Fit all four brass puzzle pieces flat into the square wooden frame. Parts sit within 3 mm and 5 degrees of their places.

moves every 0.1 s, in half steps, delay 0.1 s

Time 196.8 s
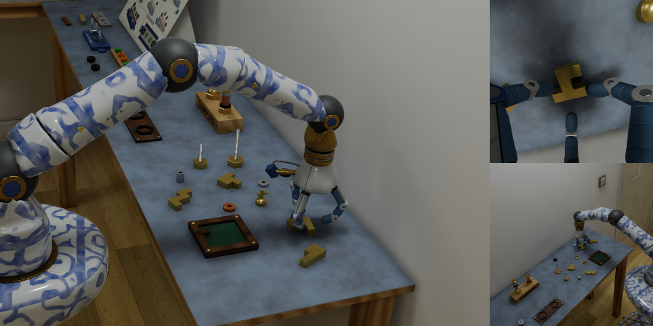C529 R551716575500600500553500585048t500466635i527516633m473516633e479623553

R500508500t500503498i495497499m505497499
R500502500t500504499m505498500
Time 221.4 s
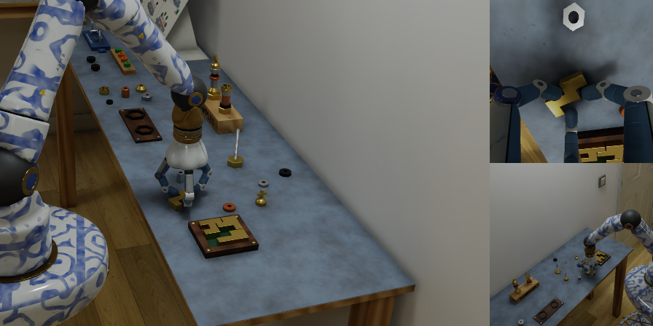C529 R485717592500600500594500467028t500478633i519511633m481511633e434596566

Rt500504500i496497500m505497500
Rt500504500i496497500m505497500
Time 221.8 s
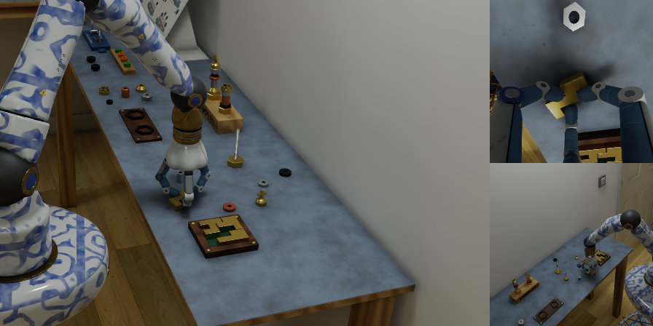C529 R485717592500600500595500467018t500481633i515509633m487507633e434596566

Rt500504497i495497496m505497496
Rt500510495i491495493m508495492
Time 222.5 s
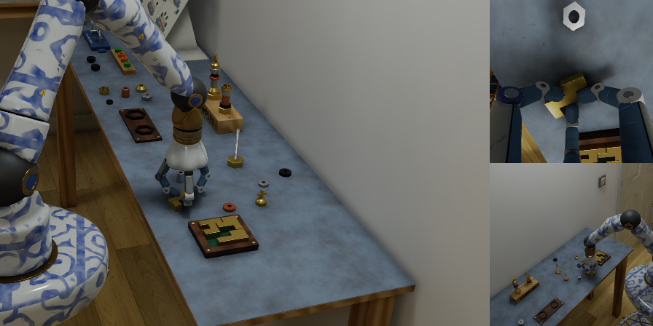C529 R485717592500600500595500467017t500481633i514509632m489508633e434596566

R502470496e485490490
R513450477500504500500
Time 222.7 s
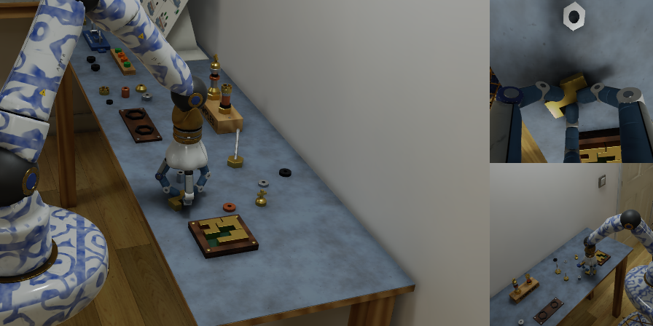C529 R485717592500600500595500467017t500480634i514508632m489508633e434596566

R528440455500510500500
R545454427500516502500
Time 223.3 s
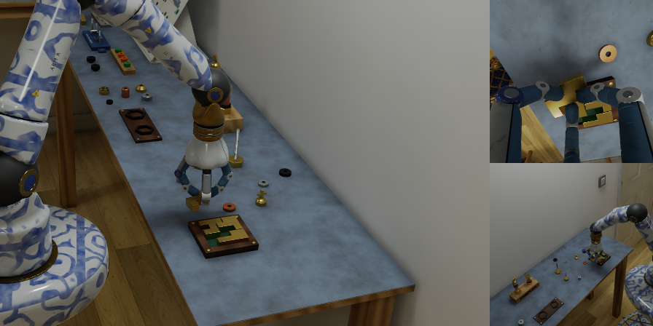C529 R497706573500600501589501454016t500480634i514508632m490507632e436591555

R545514429498514500500
R528518455498510498500
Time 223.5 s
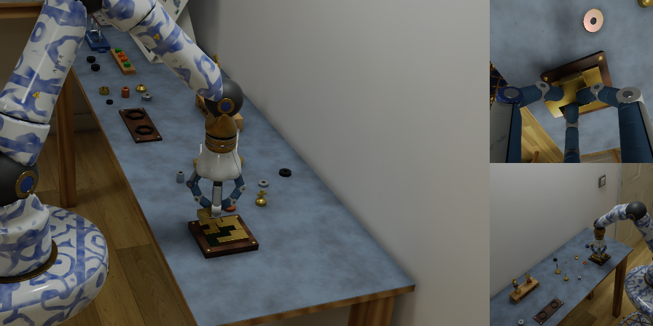C529 R503707563499600500586501448016t500480634i514508632m490507632e441592554

R515516474t500513491m509489491
R505510489500502500500
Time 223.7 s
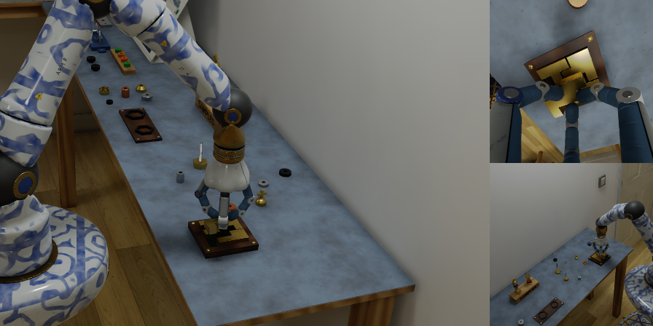C529 R506709558500600500583500445016t500480634i514508632m490507632e444593553

hold
hold
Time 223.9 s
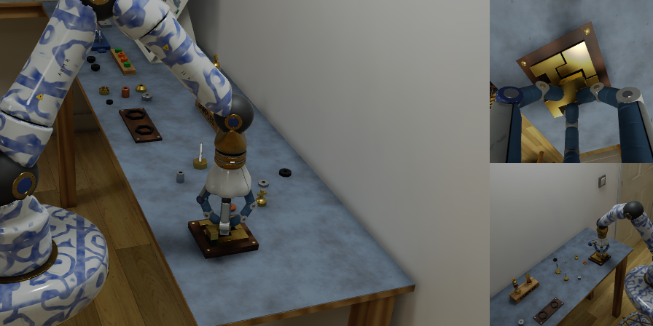C529 R506710557500600500583500444016t500480634i514508632m489507632e445593553

R500498500
hold
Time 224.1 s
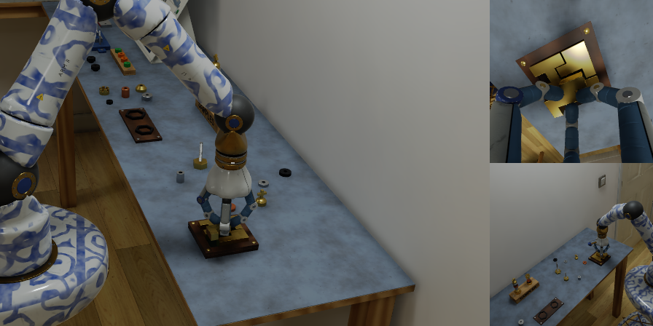C529 R507710556500600500583500444016t500480634i513508632m489507632e445594553

R500502498503500504500
R500504498505498507500i490491493m508488491
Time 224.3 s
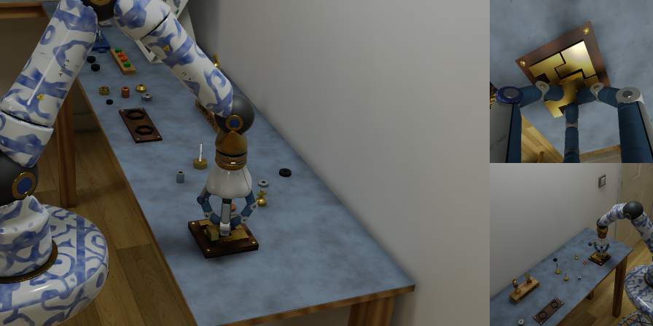C529 R507710556499600500583501444016t500480634i513508632m489507632e445594553

R502506498
R500508500502500502500
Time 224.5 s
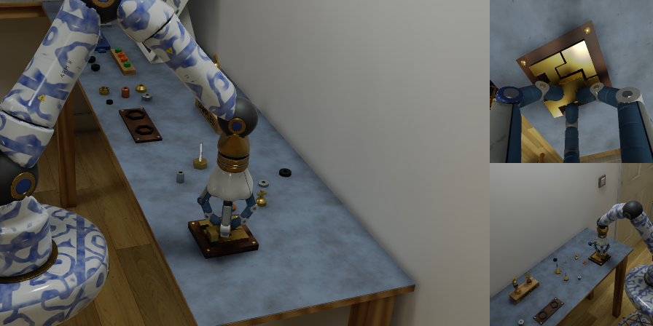C529 R507711556497600502583503445016t500480634i513508632m489507632e447594553

R500510502
R500510500
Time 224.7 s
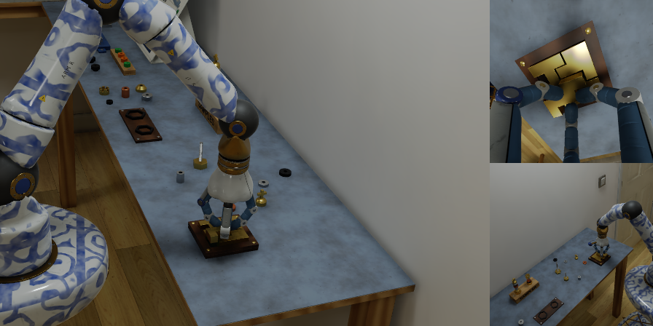C529 R507712556496600503583505445016t500479634i513508633m489506632e448595553

R500508500
R500508500
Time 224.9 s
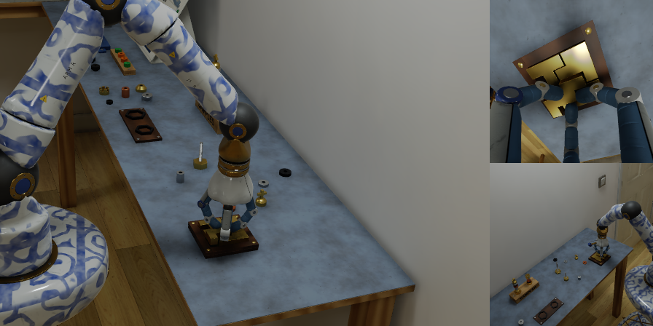C529 R507713556496600503583505445016t500479634i513507633m489506632e449595553

Rt500514490i492491493
hold
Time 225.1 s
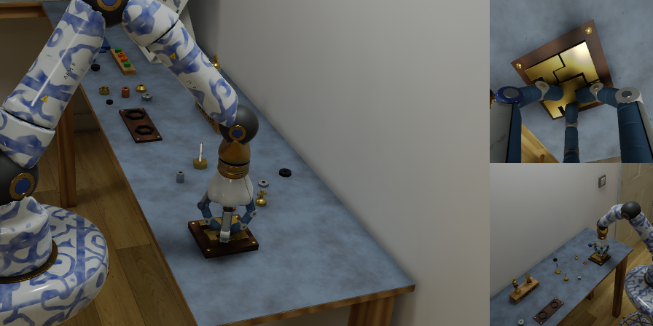C529 R507714556496600503583505445016t500479634i513508633m489506632e449596553

hold
Rt500507495i496496497m504494496
R500498500t500500501i499500500m500499500
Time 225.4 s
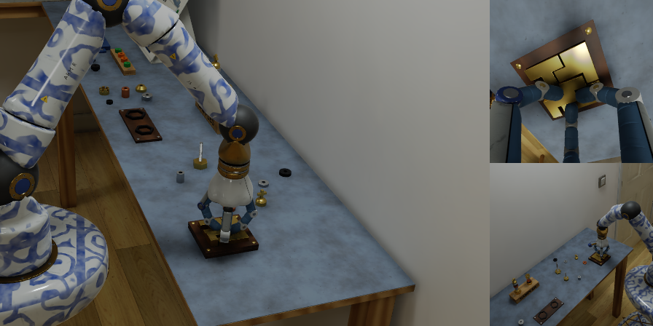C529 R507714556496600503583505445016t500479634i513507633m489506632e449596553

R500494500t500499500i501500500m499500500
R498488500t500498500i502501500m498501500
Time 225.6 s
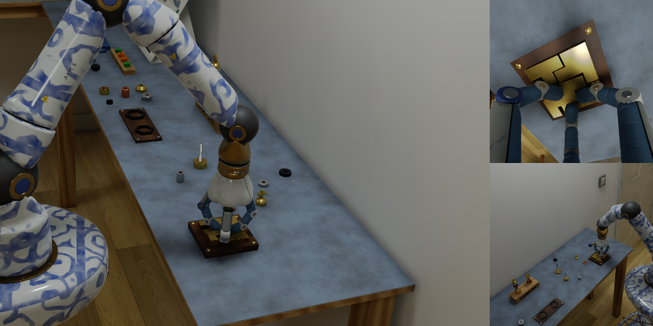C529 R507714556496600503583505445016t500479634i513507633m489506633e449596553

R498478498t500497499i504502500m495503500
R498466498t500493499i508505500m490506500
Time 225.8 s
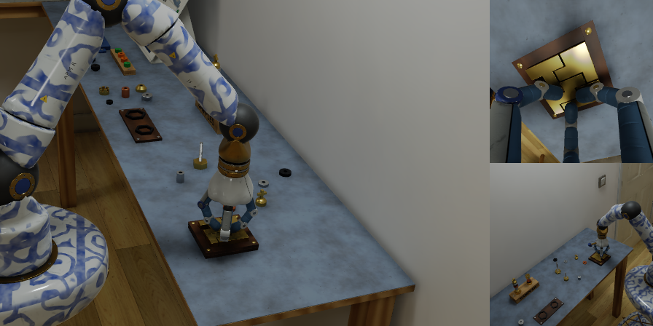C529 R507713556496600503583505445018t500478635i514508633m488506632e449595553

R494444497498500500500t500489499i512507500m486508500e465476490
R486422496498500498500t500490501i512507501m487508501e448468480
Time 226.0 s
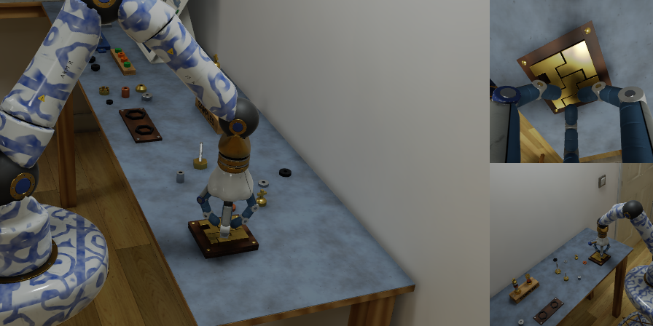C529 R507710556496600503583505444025t500476634i517509633m484509632e447594552

R481416494497500496500t500495500i508505501e442464467
R481428492497500496500
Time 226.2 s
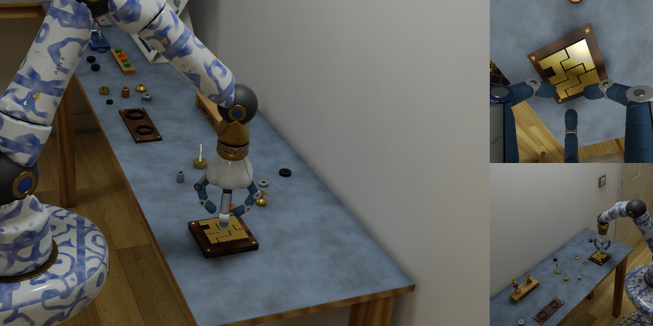C529 R506704556497600502583504445039t500470634i523513633m478513633e441590550

R485448494496500498500
R490466497
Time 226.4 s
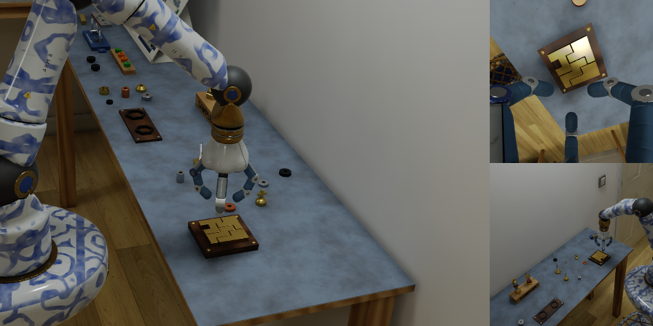C529 R504695555499600501583502445049t500467634i528516634m473516633e436587546

R494484497
hold
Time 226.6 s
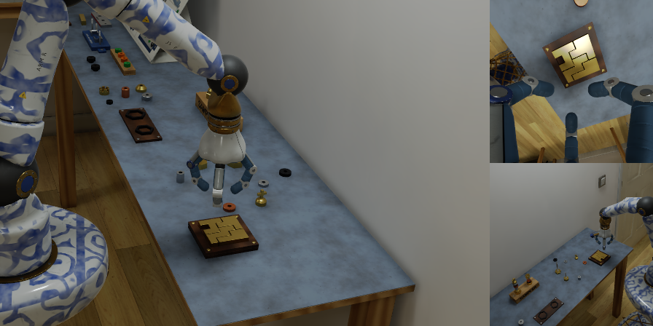C529 R502690555500600500583500445050t500467634i528516634m472516633e433585543

R500500500
hold
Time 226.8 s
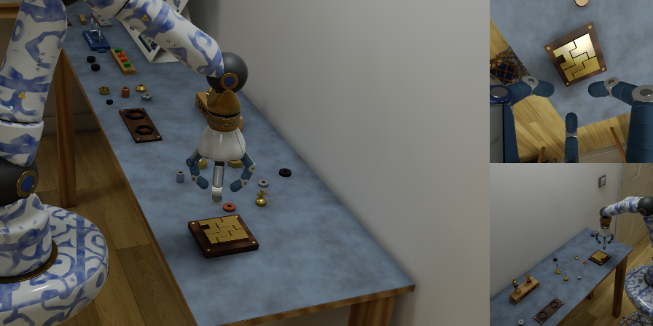C529 R502689554500600500583500445050t500467634i528516634m472516633e433585543

hold
hold
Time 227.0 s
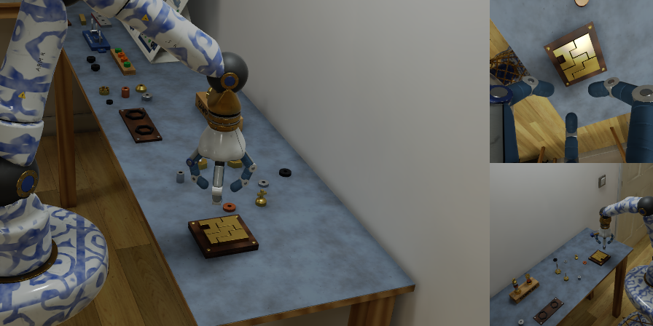C529 R502689555500600500583500445050t500467634i528516634m472516633e433585543

hold
hold
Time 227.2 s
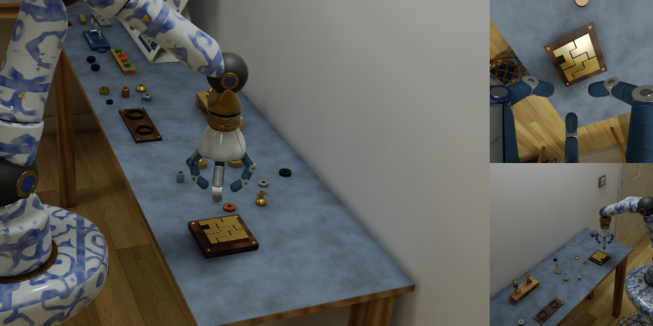C529 R502689555500600500583500445050t500467634i528516634m472516633e433585543

hold
hold
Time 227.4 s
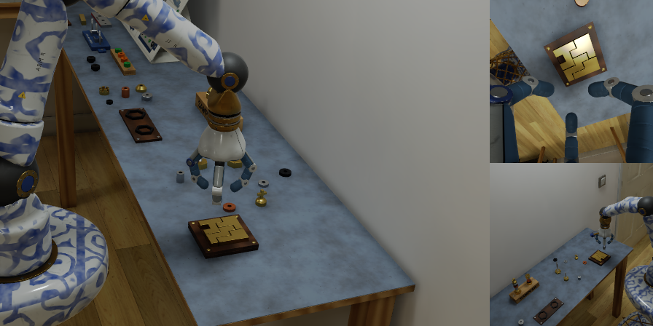C529 R502689555500600500583500445050t500467634i528516634m472516633e433585543

hold
hold
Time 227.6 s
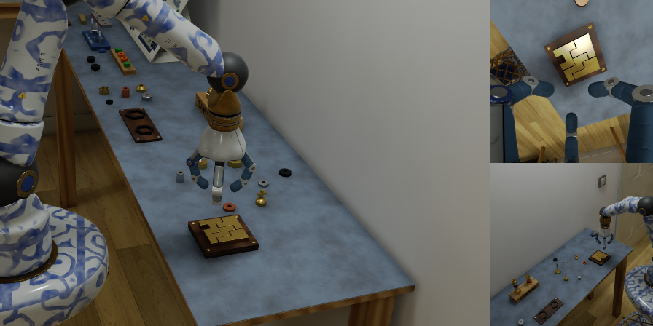C529 R502689555500600500583500445050t500467634i528516634m472516633e433585543

done
